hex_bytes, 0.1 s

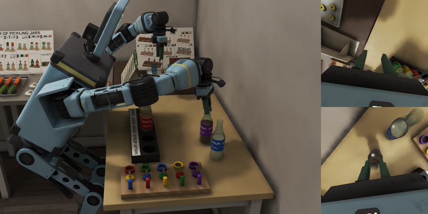R 218 691 1313, 18 98 -8, -40 0 -92, 25. L 1 601 1788, 0 100 -1, 33 -1 -94, 42. Base. Camera 861, 0 46 89, 100 -1 0

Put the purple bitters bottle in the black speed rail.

7F78147BC800800800FFF8008008008008008009EE800800800
